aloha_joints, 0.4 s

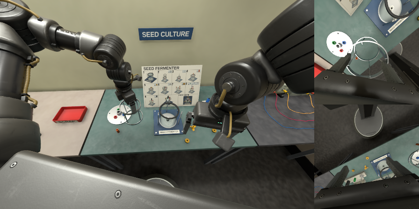R joints 164 0 -138 141 -11 26 -144, 299 -104 371, 0 0 -100, 0 100 0, 110. L joints 116 33 -115 124 -70 12 -45, 447 228 255, 0 0 -100, -69 -72 0, 89. Torso joints 795. Base. Camera 126 15 687, 63 13 -76, 20 -98 0
[2.017, 0.575, -2.009, 2.157, -1.217, 0.208, -0.794, 0.81, 2.870, -0.007, -2.404, 2.466, -0.198, 0.461, -2.511, 1.00, 0.795, 0.000, 0.000, 0.000]

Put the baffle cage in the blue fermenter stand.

[2.034, 0.329, -1.930, 1.910, -1.244, 0.340, -0.845, 0.84, 2.871, -0.007, -2.403, 2.467, -0.198, 0.459, -2.510, 1.00, 0.795, 0.000, 0.000, 0.001]
